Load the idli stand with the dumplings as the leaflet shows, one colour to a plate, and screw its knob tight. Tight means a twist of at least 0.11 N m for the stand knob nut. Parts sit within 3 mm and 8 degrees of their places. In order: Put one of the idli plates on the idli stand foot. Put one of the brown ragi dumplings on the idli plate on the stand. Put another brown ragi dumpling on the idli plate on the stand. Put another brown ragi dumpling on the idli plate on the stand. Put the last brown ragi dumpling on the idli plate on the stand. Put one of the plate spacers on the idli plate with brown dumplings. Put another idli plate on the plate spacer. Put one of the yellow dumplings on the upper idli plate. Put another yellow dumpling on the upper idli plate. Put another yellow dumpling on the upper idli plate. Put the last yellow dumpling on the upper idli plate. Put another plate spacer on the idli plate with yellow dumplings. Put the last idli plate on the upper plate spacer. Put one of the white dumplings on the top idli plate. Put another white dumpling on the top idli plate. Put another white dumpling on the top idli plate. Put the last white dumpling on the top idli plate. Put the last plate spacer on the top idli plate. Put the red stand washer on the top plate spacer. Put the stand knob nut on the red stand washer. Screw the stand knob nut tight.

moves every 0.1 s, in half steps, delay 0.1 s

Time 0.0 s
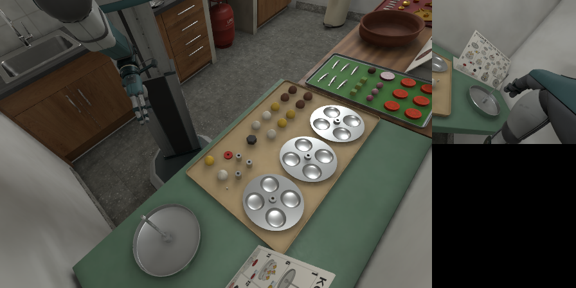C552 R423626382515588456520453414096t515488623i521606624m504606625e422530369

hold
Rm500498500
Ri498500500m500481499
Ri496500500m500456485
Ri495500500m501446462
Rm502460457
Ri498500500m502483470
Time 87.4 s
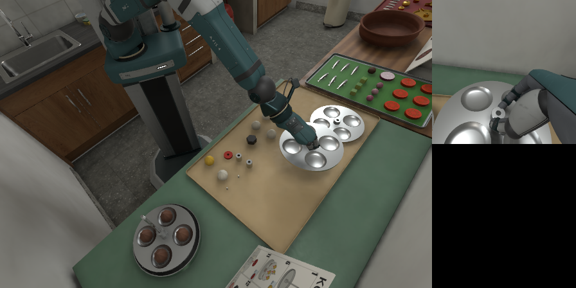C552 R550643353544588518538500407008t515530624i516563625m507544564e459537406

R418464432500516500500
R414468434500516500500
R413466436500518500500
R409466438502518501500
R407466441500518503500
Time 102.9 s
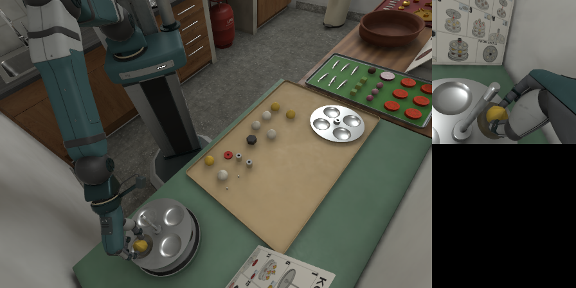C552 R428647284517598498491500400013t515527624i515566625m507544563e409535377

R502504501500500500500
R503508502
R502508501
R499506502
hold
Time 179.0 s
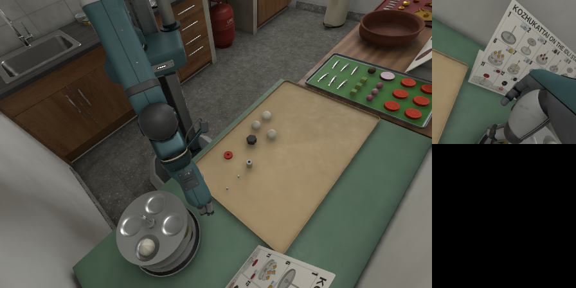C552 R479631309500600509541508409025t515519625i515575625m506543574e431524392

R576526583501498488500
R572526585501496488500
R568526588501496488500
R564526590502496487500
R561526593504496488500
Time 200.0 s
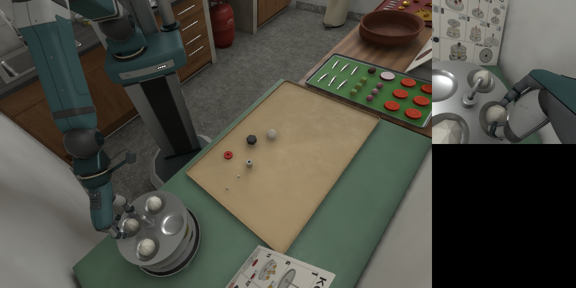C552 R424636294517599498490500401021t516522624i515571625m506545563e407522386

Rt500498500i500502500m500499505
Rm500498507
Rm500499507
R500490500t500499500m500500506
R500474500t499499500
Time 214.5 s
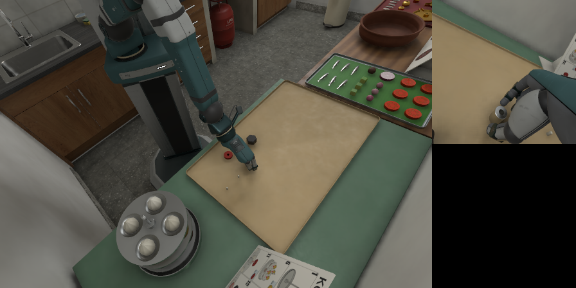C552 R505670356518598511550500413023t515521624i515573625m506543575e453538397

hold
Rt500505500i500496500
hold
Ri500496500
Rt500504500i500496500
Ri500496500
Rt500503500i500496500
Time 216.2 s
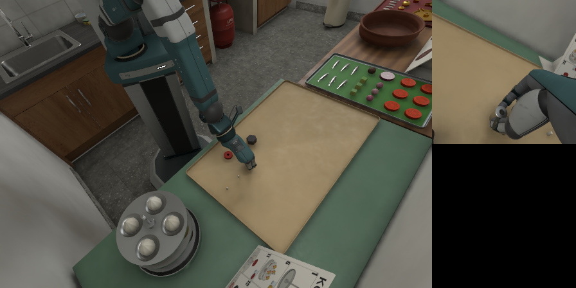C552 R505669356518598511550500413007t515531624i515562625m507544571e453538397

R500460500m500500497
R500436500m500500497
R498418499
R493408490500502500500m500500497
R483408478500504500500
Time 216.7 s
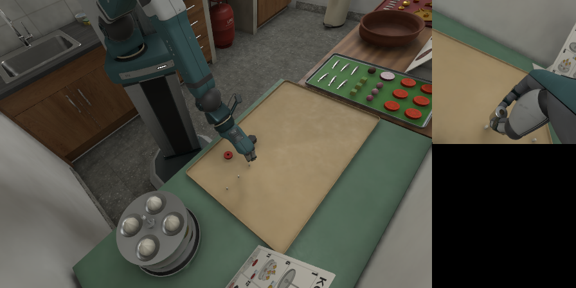C552 R505652355518598510549500413007t515531624i515562625m507544567e447525403

R468422455500510500500m500500497
R454438433502516501500
R442448419502518501500
R433454418500520500500m500501499
R428456419500520500500
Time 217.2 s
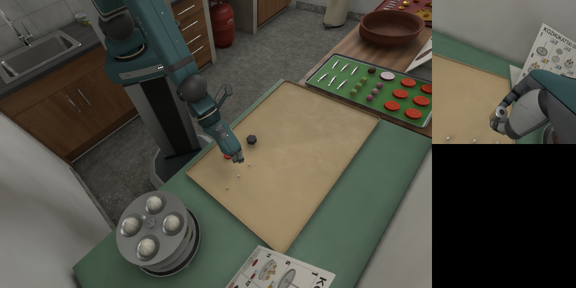C552 R493636338520598508537500407007t515531624i515562625m507544563e435516404

R424458421500520500500
R420458423500520500500
R416458425500520500500
R413458428499520502500
R411458432499520502500
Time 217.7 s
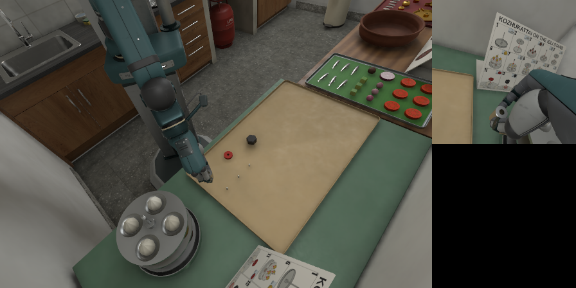C552 R473624319521598504519500402007t515531624i515562625m507545563e424513401

R409458438500520500500
R408460439500520500500
R409464442499518502500
R412470445499516502500
R423484450500516500500
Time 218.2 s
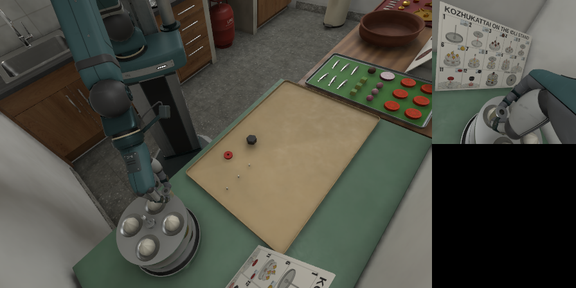C552 R450615303521598501502500400007t515531624i515562625m507545563e415511399

R434496455500514500500
R448504463500510500500
R462508471499506502500
R477506484500504500500
hold
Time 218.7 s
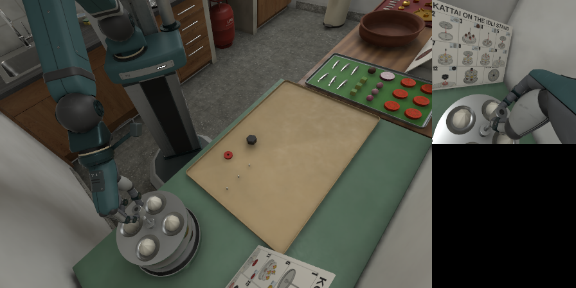C552 R438615294521598499493501400007t515531624i515562625m507545563e411514395

hold
hold
R498510499
R500520500
R500526500
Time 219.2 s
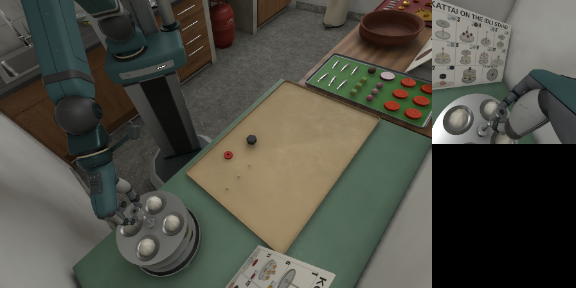C552 R438617294521598499493501400007t515531624i515562625m507545563e411515394

R500528500
R500540500
R499552502
R500548500
R500534500
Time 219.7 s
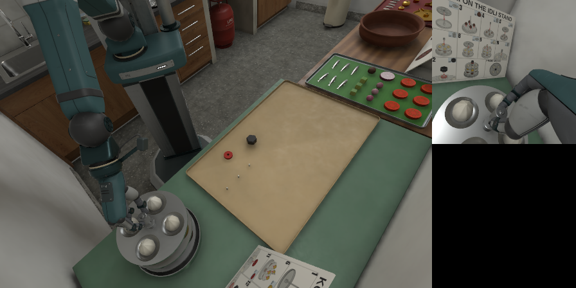C552 R438628294521598499493501400007t515531624i515562625m507545563e412520389

R500516500
hold
hold
hold
Rt501505499i501496499
Rt500499500i500499500
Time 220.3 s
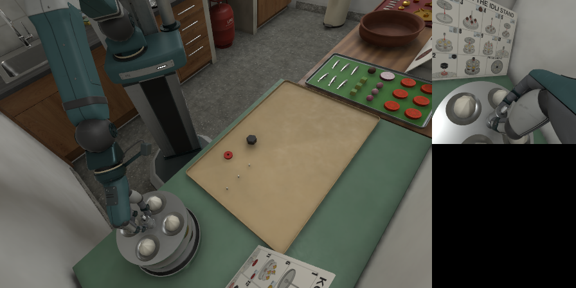C552 R438630294521598499493501400007t515531624i515562625m507545563e412521388

Rt500498500i500502500
Rt500496500i500504500
Rt500490500i500511500m500500502
Rt500489500i500512500m500497504
Rm500498507
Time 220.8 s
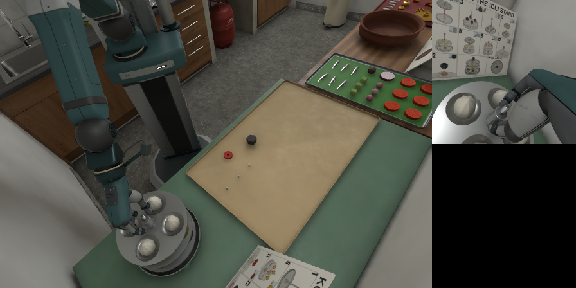C552 R438630294521598499493501400022t515521624i515572625m507544565e412521388

Rm500499507
Rm499501506
hold
R499490502m500501502
R500472500
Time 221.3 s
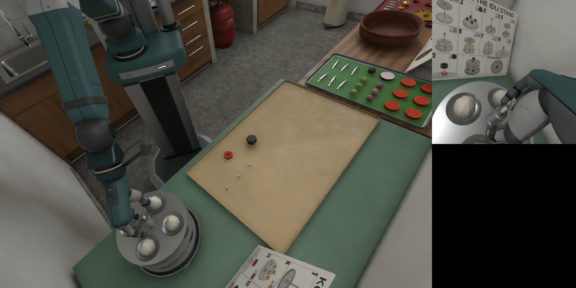C552 R438629294521598499493501400027t515518624i515576625m506543573e412520389

R505454506500498500500m500500501
R515442513500496500500
R532448530500492500500
R557468555500488500500
R572494571500484500500
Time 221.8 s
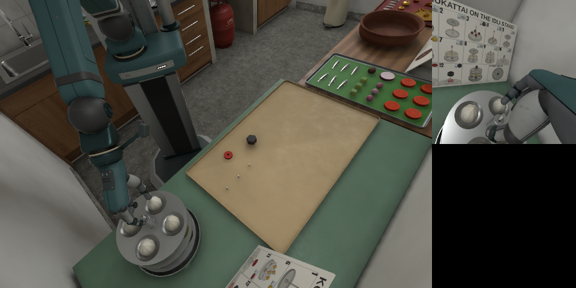C552 R444618301521598500498500400027t515517624i515576625m506543574e413513397

R577516577500480503500
R575534578500478503500
R573548577499476504500
R570554577499476504500
R566558579499476504500
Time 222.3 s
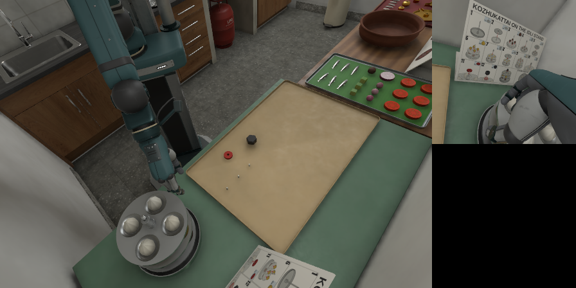C552 R463627321517598503518500402027t515517624i515576625m506543574e421511402

R560560582499474504500
R557560582497474505500
R554560586498474503500
R551562588499476504500
R548562588499474504500
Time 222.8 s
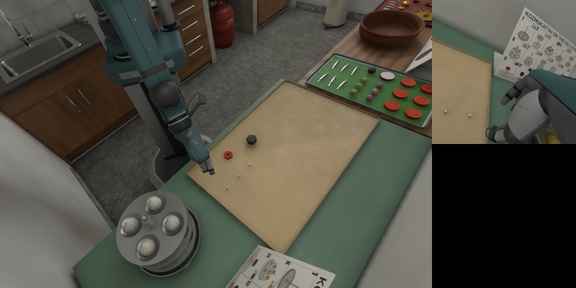C552 R476643343512599504541499409027t515517624i515576625m506543574e431515402

R544562590498474503500
R538562588498474503500
R533558585498476503500
R527548573498478503500
R518536554499484502500
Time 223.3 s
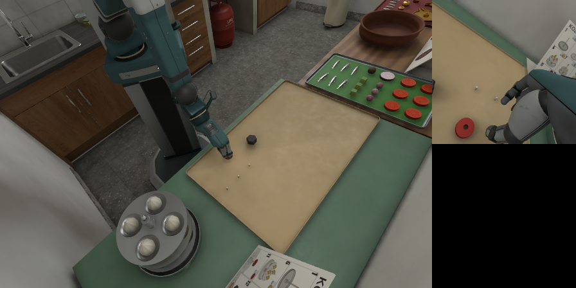C552 R485658364507600504560499420027t515517624i515576625m506543574e443522402

R510522534500492500500
R506508516500496500500
hold
R502500501
hold
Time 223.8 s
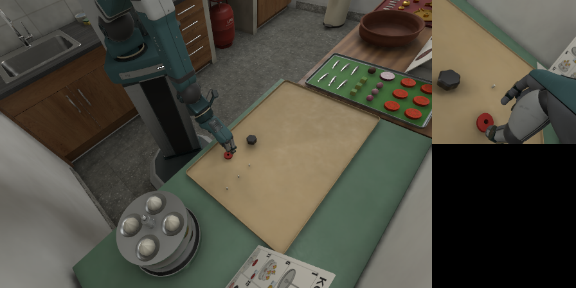C552 R486661368506600503563499423027t515517624i515576625m506543574e446524403

Rt500499501i500502501
Rt500493502i499509502
Rt500483502i499519501
Rt500476499i500523498
Rt500479497i501519497
Rt500487497
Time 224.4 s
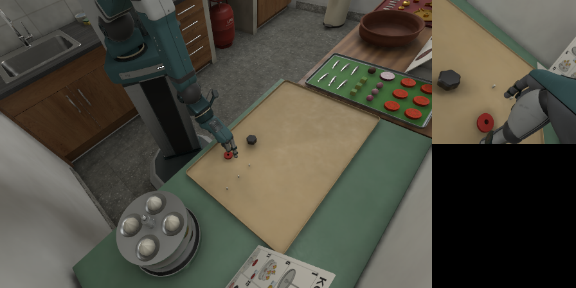C552 R486661368506600503563499423064t515494625i515602625m506543574e446524403

hold
hold
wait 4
R500502500t500515501i499484500
R500504500t500517499i499483499
R500506500t500514497i500486495
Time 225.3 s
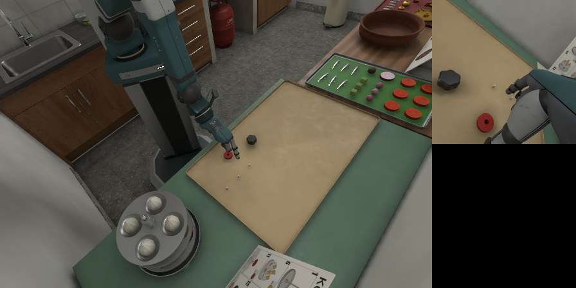C552 R486661368506600503563499423058t515497624i515595625m506543574e446525403

R500506500t500510491i501487483
R500506500t501511484i501489485
R500504500t501510486i500497492
R500504500t500504492i500498497
R500506500t499500501i500499500
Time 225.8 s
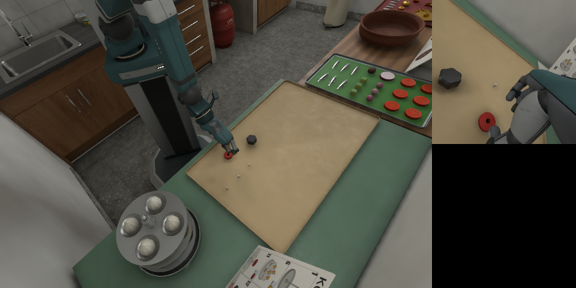C552 R486663368506600503563499423030t516516608i516578609m506543574e447526402

R500506500t500503500i501495498m500500498
R500506500t500502499i500499500m500501500
R500506500m500500501
R500506500
R500504500i500501500
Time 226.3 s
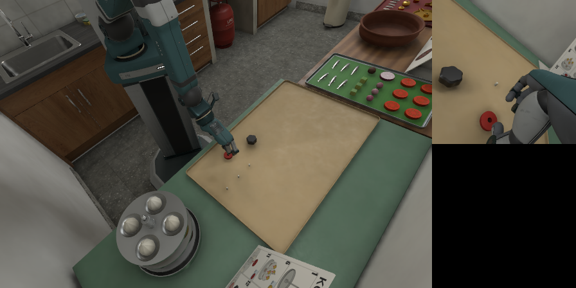C552 R486665368506600503563499423027t516518607i516576608m506544574e447527401

R500504500
R500504500
R500508500
R500518500
R500526500
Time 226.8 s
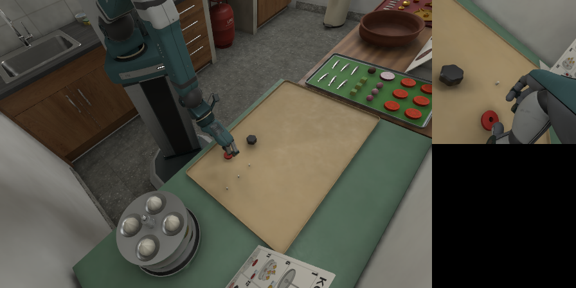C552 R487666368506600503563499423027t516518607i516576608m506543575e448529400

R500530500
R500532500
R500532500
R500530500
R500522500
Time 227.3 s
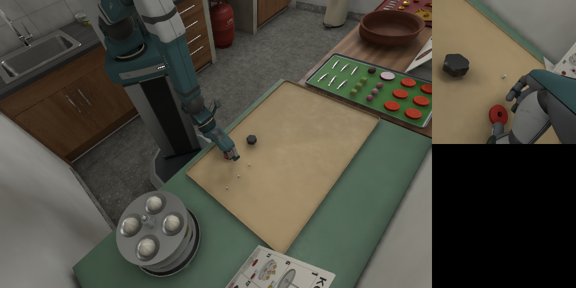C552 R487674368506600504563499423027t516518607i516576608m506543575e452536397

R500514500
R500508500
hold
Rt499499500
hold
Rt500499500
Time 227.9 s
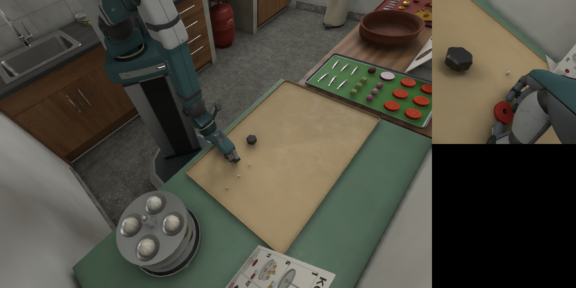C552 R487677368506600504563499423027t516518606i516576608m506543575e452538396

hold
Rt501504500i501495500
hold
Ri501495500
Rt500503500i500495500
Ri500495500
Ri500495500
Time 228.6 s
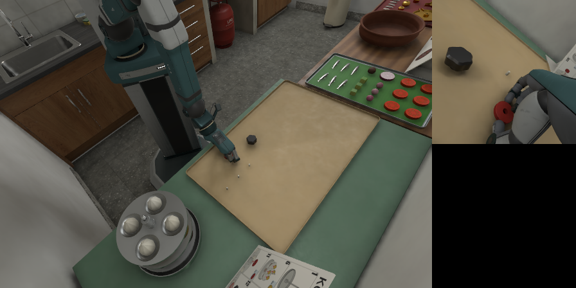C552 R487677368506600504563499423020t516521606i517569607m506543575e452538396

Rt500497500i500495500
Rt500501500i500499499m500500499
Rt501504500i501498499m500500497
Rt501504500i500499499
Rt500504500i500497499m500500497
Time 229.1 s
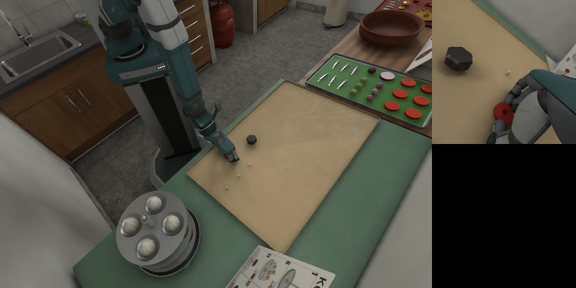C552 R487677368506600504563499423017t516523606i518567607m506543573e452538396

Rm500500497
Rm500500497
Rt500502499m500500497
R500502500
R500486500m500500497
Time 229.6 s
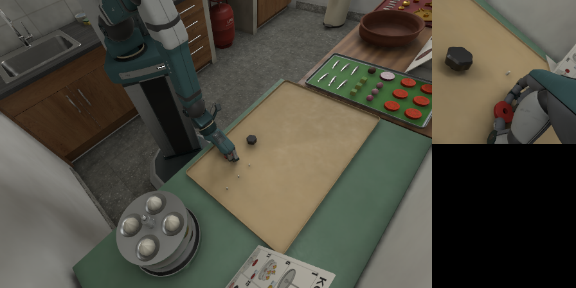C552 R487677368506600504563499423016t517524606i517567607m506543568e452538396

R500464500
R500436500
R498418499m500501498
R497410490500502500500
R492410477502506501500
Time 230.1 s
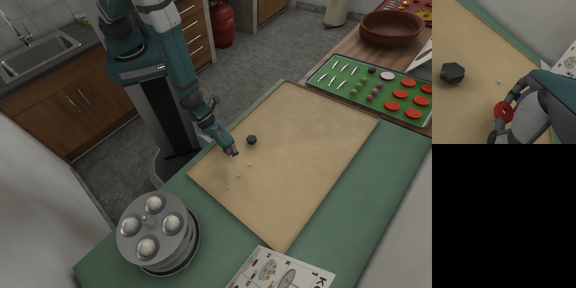C552 R487663368506600503563498423016t517524606i517567607m506544565e445524403

R483420451502510501500
R475434425500516500500
R466446410500518500500
R460452405500520500500
R452454405500520500500
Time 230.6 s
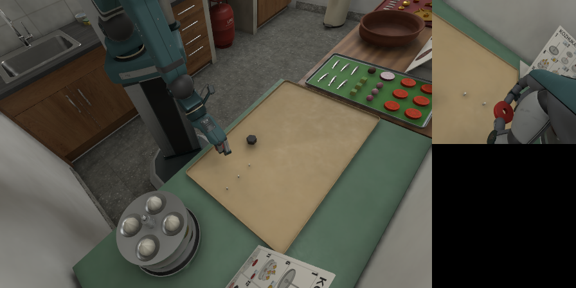C552 R481644352507600503553499415017t517524606i517567607m506544564e433514405

R447456406500520500500
R443456408500520500500
R439456410500520500500
R434456414499518502500
R430458416499518502500
